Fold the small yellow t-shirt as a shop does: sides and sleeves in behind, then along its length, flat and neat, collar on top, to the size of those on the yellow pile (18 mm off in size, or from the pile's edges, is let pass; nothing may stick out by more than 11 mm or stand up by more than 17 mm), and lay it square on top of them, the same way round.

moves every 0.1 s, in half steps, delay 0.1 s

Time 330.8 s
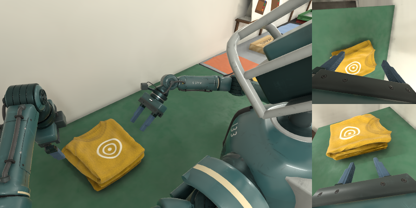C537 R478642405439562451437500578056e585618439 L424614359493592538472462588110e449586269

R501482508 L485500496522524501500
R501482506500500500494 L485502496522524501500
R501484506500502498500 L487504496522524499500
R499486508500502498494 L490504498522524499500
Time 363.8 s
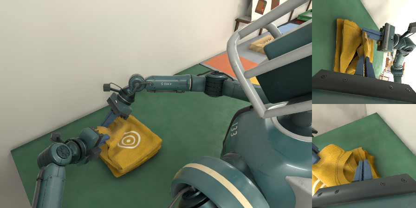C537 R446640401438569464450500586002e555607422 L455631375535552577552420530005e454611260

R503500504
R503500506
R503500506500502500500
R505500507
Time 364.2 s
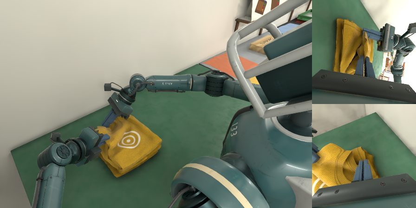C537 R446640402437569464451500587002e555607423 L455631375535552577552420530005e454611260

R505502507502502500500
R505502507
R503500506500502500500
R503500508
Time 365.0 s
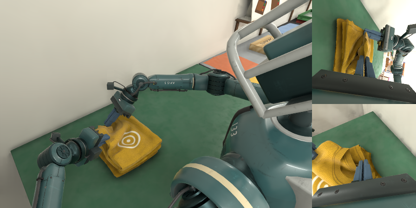C537 R448640404436569466453500588002e558607425 L455631375535552577552420530005e454611260

hold
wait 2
L500498500
L502496502
L504490501
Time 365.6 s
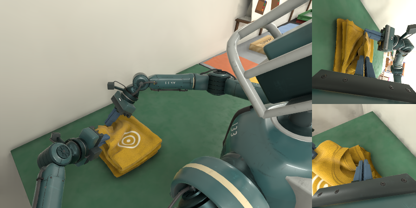C537 R448640405436569466453500588002e558607425 L455631375535552577552420530005e454611260

L507488503
L507484503
L509482503
L509480503
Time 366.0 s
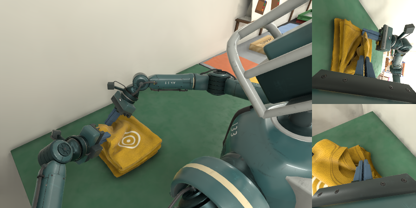C537 R448640405436569466453500588002e558607425 L457628376535553577552420530005e454610261

L509480505
L507484505
L507488503
L504490501
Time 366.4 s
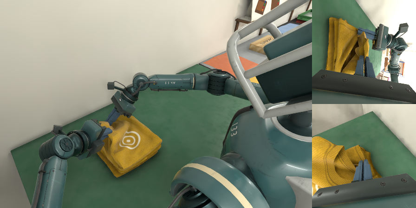C537 R448640405436569466453500588002e558607425 L458624376535553577552420530005e453610262

L502492502
hold
hold
hold
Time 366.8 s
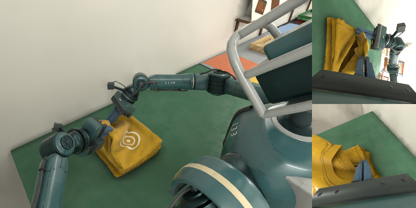C537 R448640405436569466453500588002e558607425 L459623377535552577552420530005e453610262

hold
R498498502
R496496503
R494494503
R494494503
R495494505
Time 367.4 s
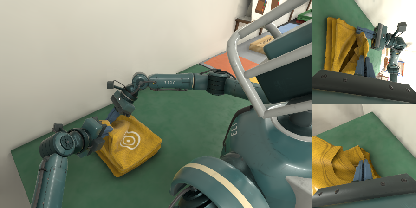C537 R447640405437569466453500588002e557607425 L459623377535552577552420530005e453610262

R495494505
R495494505
R494496503
hold
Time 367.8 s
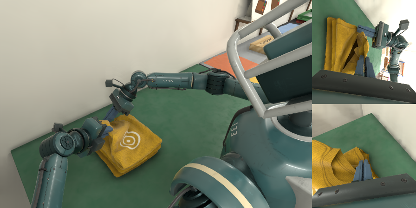C537 R446638406436569466453500588002e556606424 L459623377535552577552420530005e453610262

R498498500
hold
hold
hold
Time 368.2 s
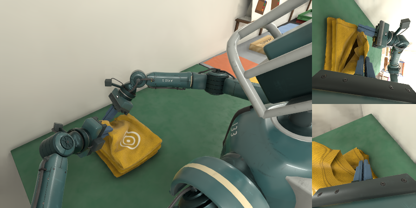C537 R446638406436569466453500588002e555606424 L459623377535552577552420530005e453610262

hold
R500500498
R501500494
R501500492
R501500492
R498500490
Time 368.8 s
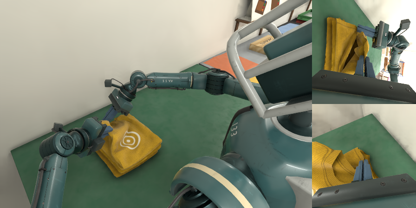C537 R446638404436569466453500588002e556606424 L459623377535552577552420530005e453610262

R498498488
R500498488
R500498490
R499500492
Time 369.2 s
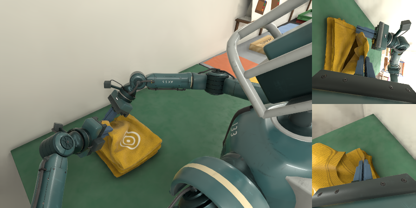C537 R446638402436569466453500588002e555606424 L459623377535552577552420530005e453610262

R499500494
R499500496
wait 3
R502502500
R502504502
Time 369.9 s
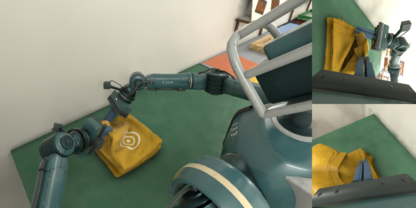C537 R446638401436569466453500588002e555606423 L459623377535552577552420530005e453610262

R503508504
R503508504
R505510503
R505510505
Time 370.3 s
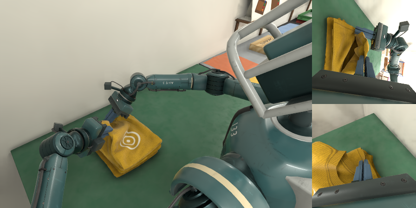C537 R446639402436569466453500588002e556607424 L459623377535552577552420530005e453610262

R505510505
R505508503
R503506504
R503504504
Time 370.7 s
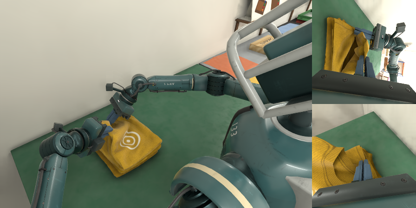C537 R447641403436569466453500588002e557608424 L459623377535552577552420530005e453610262

R502504502
hold
hold
hold
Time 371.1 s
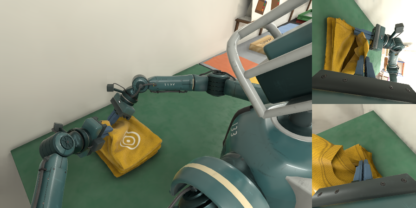C537 R448642403436569466453500588002e557608425 L459623377535552577552420530005e453610262

hold
L500502498502500498500
L497506496503500495500
L493506497505500495500
L493506497505500495500
L493506497503500495500
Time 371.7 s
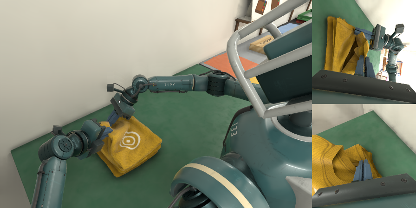C537 R448642403436569466453500588002e557608425 L458624376537549579550418528005e454610260

L496506499504500497500
L498504498
hold
L500500500
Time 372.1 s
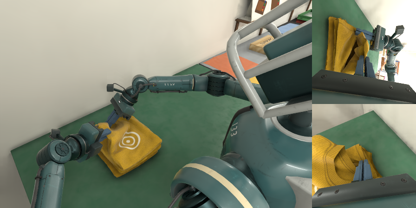C537 R448642403436569466453500588002e557608425 L457625376538547580548417527005e454610260

L500500502500500498500
hold
hold
hold
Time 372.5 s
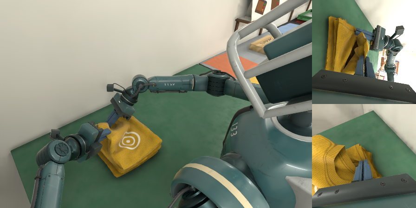C537 R448642403436569466453500588002e557608425 L457625376538547580548416527005e454610260

R498498502
R499496504
R497494505
R497494507
R497494509
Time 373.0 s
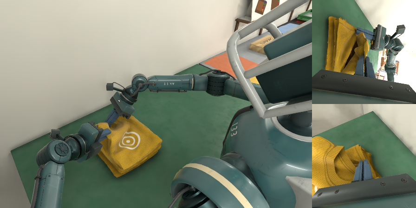C537 R447641404437569466453500588002e557607424 L457625376538547580548416527005e454610260

R498494510
R500494510
R502494510
R506496511
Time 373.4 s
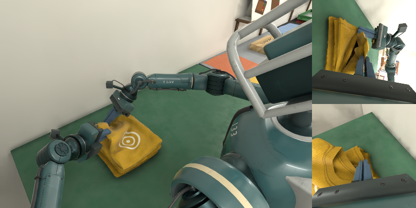C537 R447639406436569466453500588002e557607424 L457625376538547580548416527005e454610260

R508498511
R509498509
R509500507
R509502507
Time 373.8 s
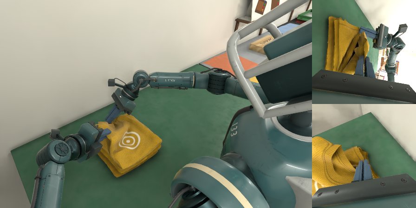C537 R449639408436569466453500588002e558607426 L457625376538547580548416527005e454610260

R509502507
R507500505
R504500501
R502500502
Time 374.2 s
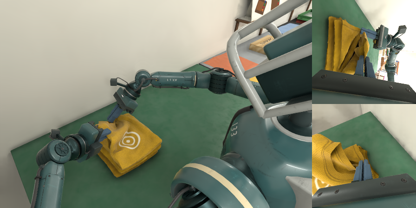C537 R450639409436569466453500588002e560607427 L457625376538547580548416527005e454610260

hold
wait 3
R500500502
R501500504
R501500508
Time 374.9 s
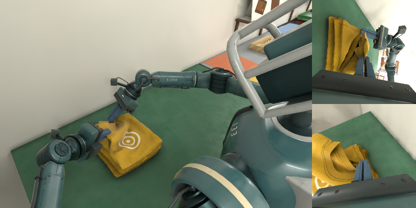C537 R450639409436569466453500588002e560607427 L457625376538547580548416527005e454610260

R501502508
R501502508
R501500508
R501500508
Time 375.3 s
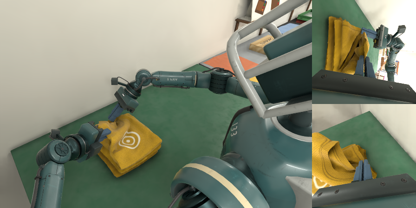C537 R451639411436569466453500588002e560607428 L457625376538547580548416527005e454610260

R501500506
R501500504
hold
hold
hold
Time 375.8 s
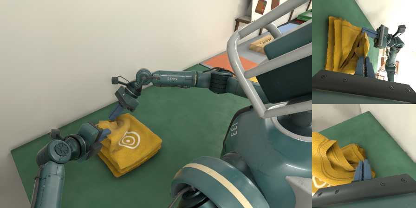C537 R451639412436569466453500588002e561607428 L457625376538547580548416527005e454610260

hold
R500500498
R499500494
R501502492
R500502490
R500502490
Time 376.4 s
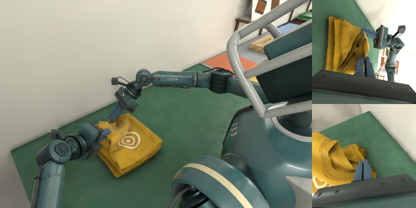C537 R451640411436569466453500588002e561607428 L457625376538547580548416527005e454610260

R498500488
R498500486
R496500486
R494500487
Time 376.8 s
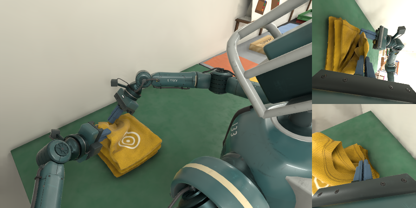C537 R450640408436569466453500588002e560607427 L457625376538547580548416527005e454610260

R492502487
R490502489
R490502489
R491502491
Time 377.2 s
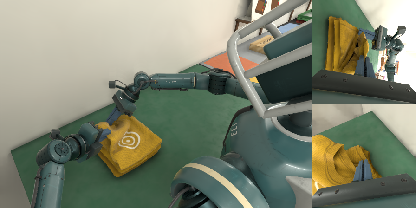C537 R449640405437569466453500588002e558607426 L457625376538547580548416527005e454610260

R493502493
R493502495
R495500497
R498500498
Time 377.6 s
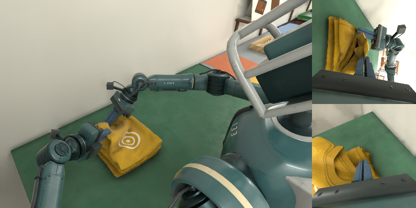C537 R447641404436569466453500588002e557607424 L457625376538547580548416527005e454610260

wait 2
R500500498
hold
R497498494
R495496493
R495494493
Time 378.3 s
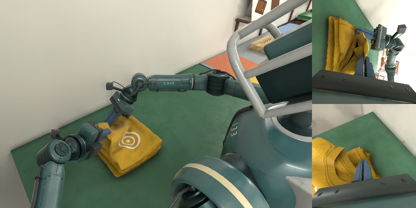C537 R447640403436569466453500588002e556607424 L457625376538547580548416527005e454610260

R495494491
R494492489
R494492489
R495494491
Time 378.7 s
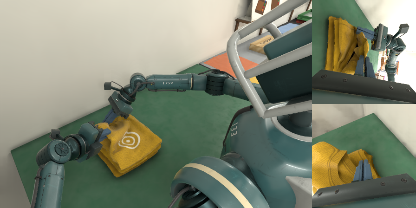C537 R445638401436569466453500588002e555606423 L457625376538547580548416527005e454610260

R495494491
R495494491
R495494493
R497496494
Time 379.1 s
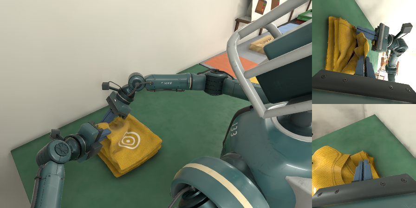C537 R444637399436569466453500588002e554605422 L457625376538547580548416527005e454610260

hold
hold
hold
L502500500
L502498500498500502500
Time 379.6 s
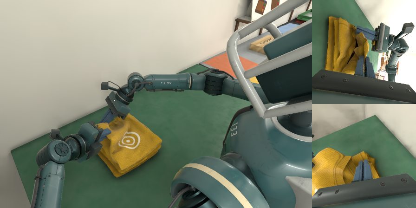C537 R444637399436569466453500588002e554605422 L457625376538547580548416527005e454610260

L504494501499500504500
L504492501497502505500
L505492503497500505500
L505494503497500505500
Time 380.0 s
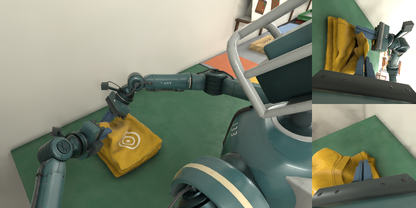C537 R444637399436569466453500588002e554605422 L458624376537550578550418529005e454610261

L504494501497500505500
L504496501
hold
hold
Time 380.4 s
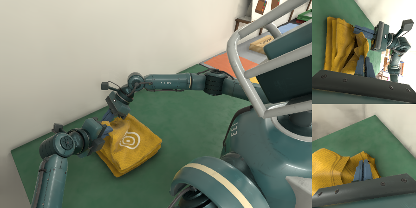C537 R444637399436569466453500588002e554605422 L459623377536552578552420530005e453610262

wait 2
R500502502
R503506506
R505508509
R508510511
R508510513 L500502500
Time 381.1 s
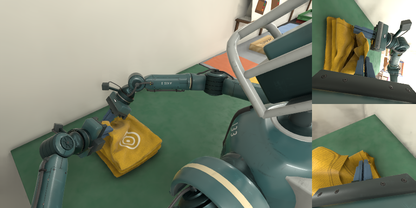C537 R445638400436569466453500588002e555606423 L459623377536552578552420530005e453610262

R506512513 L500506500
R506510513 L500508500
R506510511 L500510500
R505508509 L500512500
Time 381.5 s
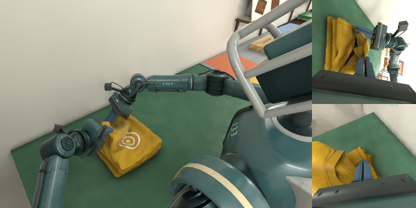C537 R446640403436569466453500588002e556607424 L459624377536552578552420530005e454610261

R505506507 L498516500
R503504506 L498516498
L498516498
L496514499500500502500
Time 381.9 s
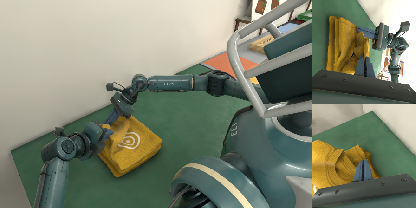C537 R447642404436569466453500588002e557608424 L459628376536552578552420530005e454611261

L496514499
L496514499
L496512499
L496508501
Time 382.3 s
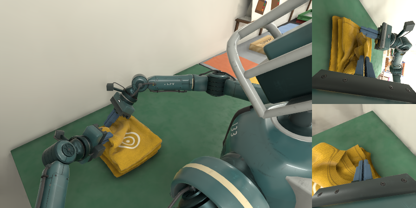C537 R447642404436569466453500588002e557608424 L458631376535552578552420530005e454611261

L496506501
hold
hold
hold
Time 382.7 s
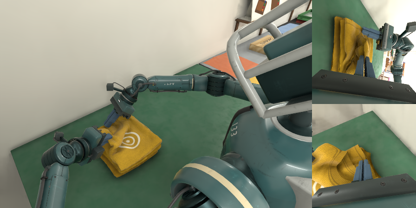C537 R447642404436569466453500588002e557608424 L457632376535552578552420530005e454612261

R500500500500500500516
hold
R500502500
hold
hold
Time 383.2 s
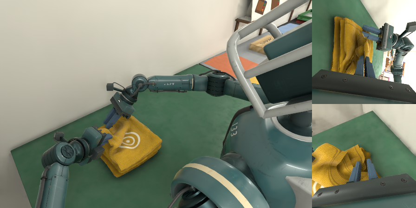C537 R447642404436569466453500588018e557608424 L457632376535552578552420530005e454612261

hold
R498502502
hold
hold
R500502500
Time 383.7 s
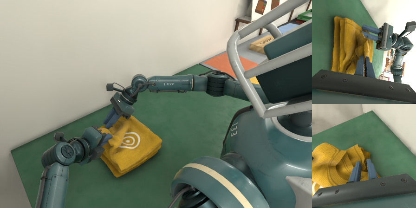C537 R447642405436569466453500588018e557608424 L457632376535552578552420530005e454612261

hold
R498498502
R498494502
R498488502
R497484505
R497478507
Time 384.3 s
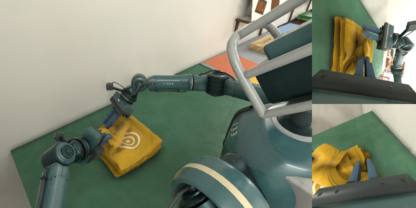C537 R447641405437569466453500588018e556607424 L457632376535552578552420530005e454612261

R497472509
R500468510
R504466514502500498500
R511466517
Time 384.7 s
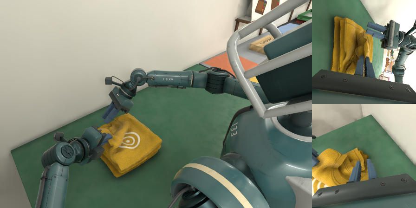C537 R447634407437570466453500588018e556603424 L457632376535552578552420530005e454612261

R517466520502500498500
R526468522502498498500
R532468525501498496500
R537472527501496496500
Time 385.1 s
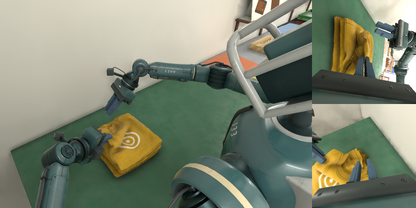C537 R451628411438571467452500588018e560599428 L457632376535552578552420530005e454612261

R540476524501496496500
R544482524501494496500
R546484523502494498500
R548490521502494498500
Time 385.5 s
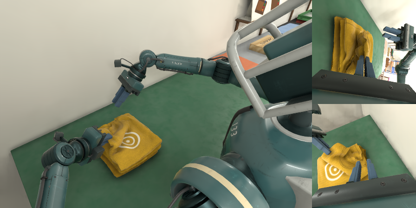C537 R461622417441573466449500586018e566598433 L457632376535552578552420530005e454612261

R550494521501494496500
R549498519501492496500
R547500515501492496500
R547502513501494496500
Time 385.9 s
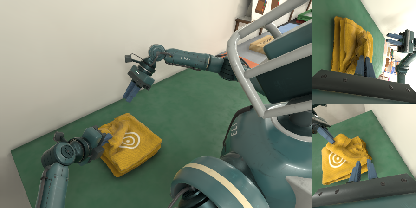C537 R470621421444575464445500584018e574598438 L457632376535552578552420530005e454612261

R546504511501496496500
R544506509502494498500
R539506506502494498500
R537506504501496496500
